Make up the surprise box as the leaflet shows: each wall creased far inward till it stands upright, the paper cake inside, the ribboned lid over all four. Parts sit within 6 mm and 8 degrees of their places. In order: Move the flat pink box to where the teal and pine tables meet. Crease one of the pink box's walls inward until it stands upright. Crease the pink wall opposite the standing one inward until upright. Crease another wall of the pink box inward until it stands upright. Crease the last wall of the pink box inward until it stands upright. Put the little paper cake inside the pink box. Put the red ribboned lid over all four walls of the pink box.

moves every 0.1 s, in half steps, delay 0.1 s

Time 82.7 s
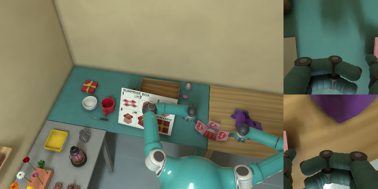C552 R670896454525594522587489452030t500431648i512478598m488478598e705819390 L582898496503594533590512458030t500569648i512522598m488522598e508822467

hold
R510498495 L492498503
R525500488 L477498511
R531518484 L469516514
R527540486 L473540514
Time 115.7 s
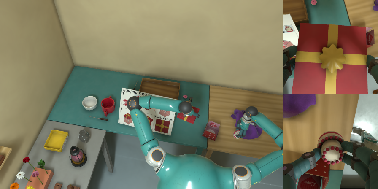C552 R658877459494600494498494400029t500478646i512524646m488523646e699819400 L574834465523587543588500453108t500564646i512440647m488439646e491794461

R399502528500474498500 L527506467
R407500526500474500500 L514502482
R417502522500474500500 L504502494498500500500
R438502518500474498500
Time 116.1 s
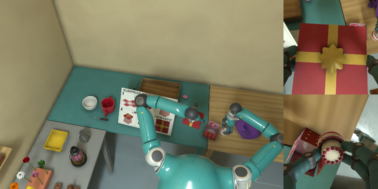C552 R637878465496600493517494402029t500478646i512524646m488523646e688822415 L579835459522587543589501454108t500564646i512440647m488439646e497792462

R456500513500474498500
R478500505500484500500
hold
R500500500
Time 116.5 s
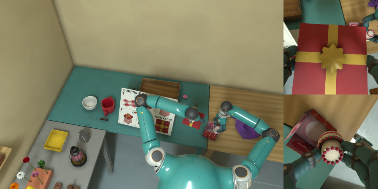C552 R629878467499600493531493405029t500478646i512524646m488523646e684822420 L579835459522588543589500454108t500564646i512440647m488439646e497792462

hold
R500500504
R496500520
R489504538
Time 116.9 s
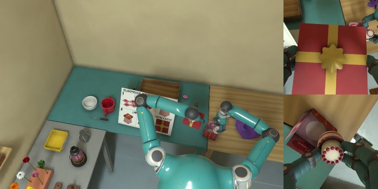C552 R629878468498600493531493405029t500478646i512524646m488523646e683823421 L579835459522588543589500454108t500564646i512440647m488439646e496792462

R487526546
R489552544
R493578526 L500500500
R498588508
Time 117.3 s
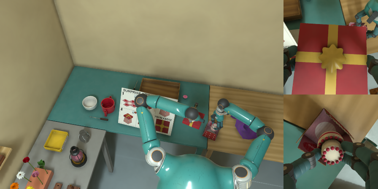C552 R626886477498600492531493405029t500478646i512524646m488523646e677828426 L579835459522588543589500454108t500564646i512440647m488439646e496792462

R500580500
R498562500
R500540500
R500522500e498504500
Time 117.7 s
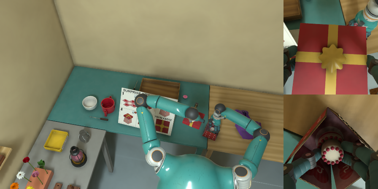C552 R626900477499600492531493405029t500478646i512524646m488523646e677834426 L579835459522588543589500454108t500564646i512440647m488439646e496792462

R500508500
hold
hold
R500500500
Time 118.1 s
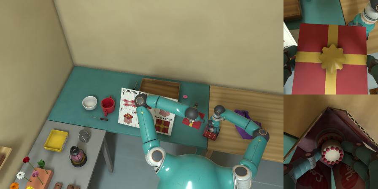C552 R626903477499600493531493405029t500478646i512524646m488523646e676835426 L579835459522588543589500454108t500564646i512440647m488439646e496792462

hold
R500502500
R498506500
R498510500
R498510500
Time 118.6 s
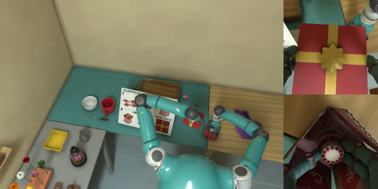C552 R626904477499600493531494405029t500478646i512524646m488523646e676836426 L579835459522588543589500454108t500564646i512440647m488439646e496792462

R500498500
R500498500
hold
hold
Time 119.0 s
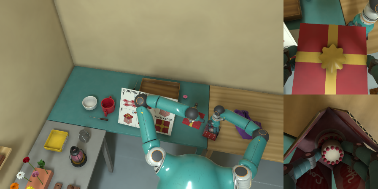C552 R626904477499600493531493405029t500478646i512524646m488523646e676836426 L579835459522588543589500454108t500564646i512440647m488439646e496792462

hold
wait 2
R498504500
R498510500
R500500500
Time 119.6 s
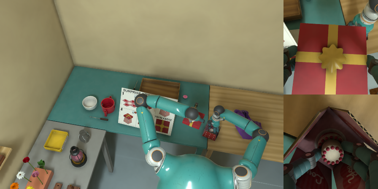C552 R626904477499600493531494405029t500478646i512525646m488523646e676836426 L579835459522588543589500454108t500564646i512440647m488439646e496792462

hold
hold
hold
hold
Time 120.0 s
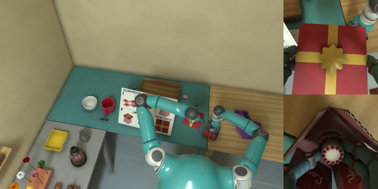C552 R626904477499600493531493405029t500478646i512525646m488523646e676836426 L579835459522588543589500454108t500564646i512440647m488439646e496792462

hold
Rt500504499
Rt500502500i500498500m500498500
Rt500499500i500501500m500501500
Rt500498500i500502500m500502500
Rt500498500i500502500m500502500
Rt500498500i500502500m500502500
hold
R500496500i500499500m500500499
R500490500t500498500i500498500m500499500
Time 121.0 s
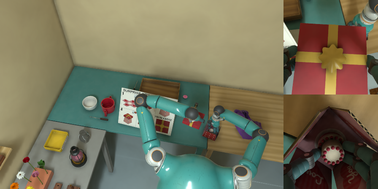C552 R626904477499600493531493405035t500475646i512527647m488526647e676836426 L579835459522588543589500454108t500564646i512440647m488439646e496792462

R500474500
R500456500
R500436500500490500500
R500420500500476500500m500501500
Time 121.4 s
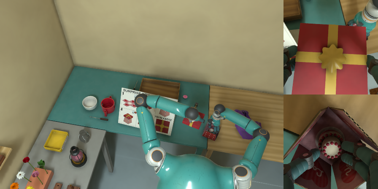C552 R626897477499600493532493405035t500473646i512526647m488525647e677831426 L579835459522588543589500454108t500564646i512440647m488439646e496792462

R508416498500468500500
R518426494500464500500
R518448496500472500500
R508478498
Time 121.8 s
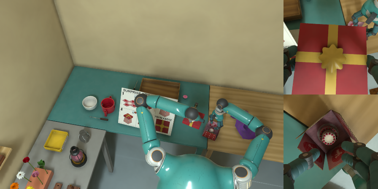C552 R628881477500600493553494415036t500473646i512525647m488526647e678824425 L579835459522588543589500454108t500564646i512440647m488439646e496792462

R502496500
hold
hold
R510496498506492502500 L508504502
R524488493516482510500 L518510504
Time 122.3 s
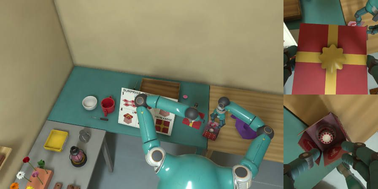C552 R629879476500600493556494417036t500473646i512525647m488526647e679823424 L579835459522588543589500454108t500564646i512440647m488439646e497792462

R540484487522476515500 L534520509500500498500
R552484483524474517500 L552530513502500496500
R556488483524474517500 L564540520502500494500
R560494481524474517500 L573548524502500492500
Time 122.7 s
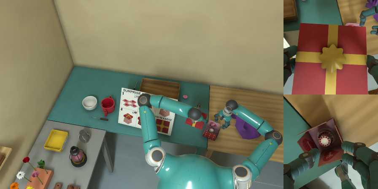C552 R638876474490599508569513429036t500473646i512525647m488526647e693823410 L587841461523587544589499454108t500564646i512440647m488439646e506796465

R560500481524474517500 L577554524502500492500
R560502481522476515500 L575558522502500492500
R562504482524476515500 L572566520502500492500
R560506483524474517500 L562572518502500492500e548542509
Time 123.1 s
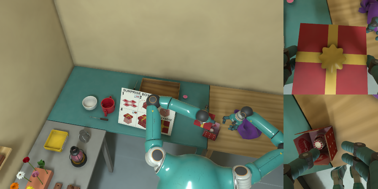C552 R650876470476595521578532447036t500473646i512525647m488526647e703824391 L604853466528585544589495454108t500564646i512440647m488439646e519804469

R560508483524474517500 L550582515504500492500e542546507
R560508483524474517500 L540588513504500492500e530556509
R558508483524474515500 L530588511502500492500e524556507
R552506487524474515500 L524580509502500492500e518552504
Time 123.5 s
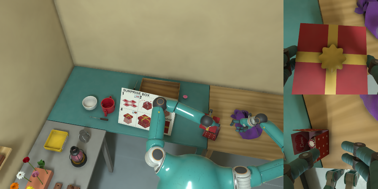C552 R663877467460586531582549469036t500473646i512525647m488526647e708823376 L614871469532583546588491454108t500564646i512440647m488439646e526815471

R542506489524474515500 L518566504502500492500
R532506493524474517500 L512548504502500492500
R520504496518480512500 L506528502
R508502498 L502512500
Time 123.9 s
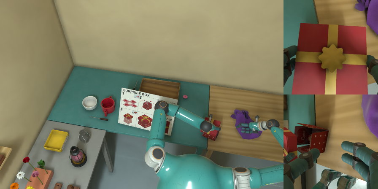C552 R671878465444575535579561493036t500473646i512525647m488526647e709824370 L618883470537580547588487454108t500564646i512440647m488439646e528823471

hold
hold
hold
hold
L506508510
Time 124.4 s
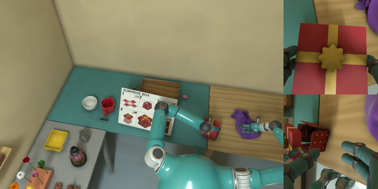C552 R671878465443574535578562496036t500473646i512525647m488526647e709825370 L618884470537580547588487454108t500564646i512440647m488439646e528824471

L512518518
L514520516
L514516508
L522508507
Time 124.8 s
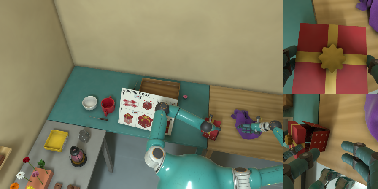C552 R671878465443574535578562496036t500473646i512525647m488526647e709825370 L621888473537580547588487454108t500564646i512440647m488439646e529826471

L528502509
L526502509500500504500
L518504506498500512500
L512506504494500518500t500495501i500507501m500504501
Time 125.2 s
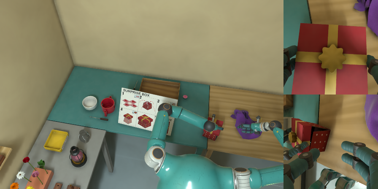C552 R671878465443574535578562496036t500473646i512525647m488526647e709825370 L626888474534582547588490454108t500564646i512440647m488439646e535826470

L508508502491498522500
L504512500494500518500
L500512500496500512500
L494512498498500506500
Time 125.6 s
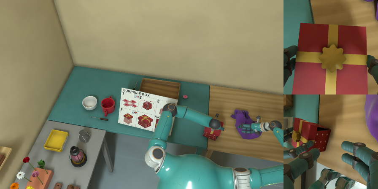C552 R671878465443574535578562496036t500473646i512525647m488526647e709825370 L626891475523587543589499455108t500565646i512440647m488439647e541825468

L492512496
L492510498
hold
L500500500
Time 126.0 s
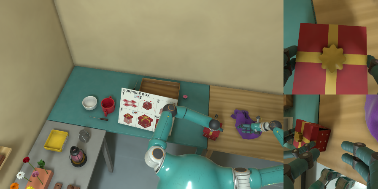C552 R671878465443574535578562496036t500473646i512525647m488526647e709825370 L625893474522588543589500454108t500565646i512440647m488439647e540826468

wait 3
L502502500
L502504500
L502508500
L502510500
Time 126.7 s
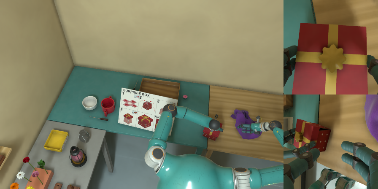C552 R671878465443574535578562496036t500473646i512525647m488526647e709825370 L625893474522588543589500455108t500565646i512440647m488439647e541826468

L500510500
L500500500
hold
hold
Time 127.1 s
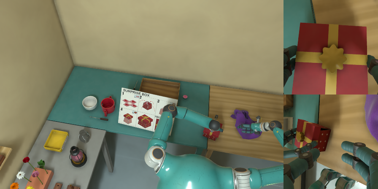C552 R671878465443574535578562496036t500473646i512525647m488526647e709825370 L625894474522588543589500454108t500565645i512440647m488440647e541827468

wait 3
Lt500496501i500505501m500503501
Lt500498500i500502500m500501500
Lt500501500i500499500m500499500
Lt500502500i500498500m500498500
Lt500503500i500497500m500497500
Lt500504500i500496500m500496500
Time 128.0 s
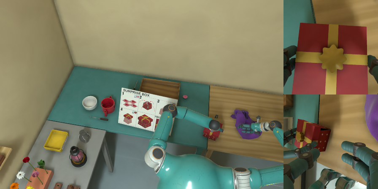C552 R671878465443574535578562496036t500473646i512525647m488526647e709825370 L625894474522588543589500454113t500567645i512438646m488437647e541827468

Lt500506501i500488500m500489500
Lt500506500i500490500
Lt500504500i500493500
hold
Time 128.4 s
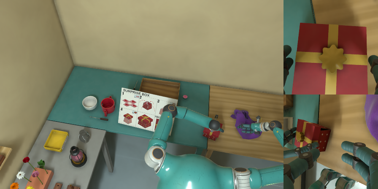C552 R671878465443574535578562496036t500473646i512525647m488526647e709825370 L625894474522588543589500454126t500575645i512426646m488426647e541827468

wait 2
L500498500
L500488500
L500474500
L498454496
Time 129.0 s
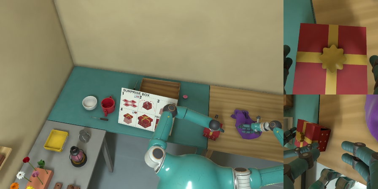C552 R671878465443574535578562496036t500473646i512525647m488526647e709825370 L625893474522588543589500454126t500575645i512426646m488426647e541827468

L496438492
L494426488
L490418480
L489414474
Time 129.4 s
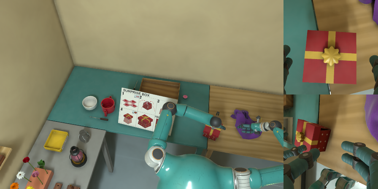C552 R671878465443574535578562496036t500473646i512525647m488526647e709825370 L624879472522588543589500454126t500575645i512426646m488426647e539817468

L487414474
L487422476
L489432478
L492448482
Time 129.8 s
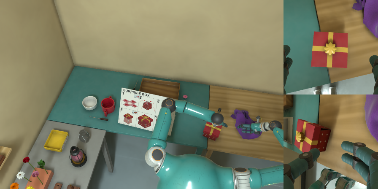C552 R671878465443574535578562496036t500473646i512525647m488526647e709825370 L622861467522588543589500454126t500575645i512426646m488426647e537807466

L494462486
L496480494
hold
hold
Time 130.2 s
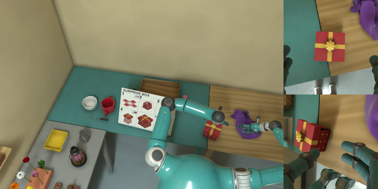C552 R671878465443574535578562496036t500473646i512525647m488526647e709825370 L620854464522588543589500454126t500575645i512426646m488426647e537804466

hold
hold
hold
hold
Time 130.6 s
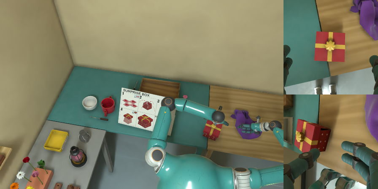C552 R671878465443574535578562496036t500473646i512525647m488526647e709825370 L621854465522588543589500455126t500575645i512426646m488426647e537804466

hold
hold
hold
hold
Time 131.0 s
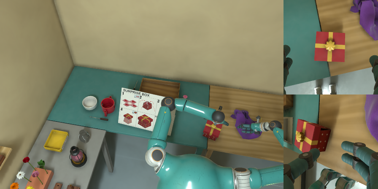C552 R671878465443574535578562496036t500473646i512525647m488526647e709825370 L621854465522588543589500455126t500575645i512426646m488426647e537804466

done
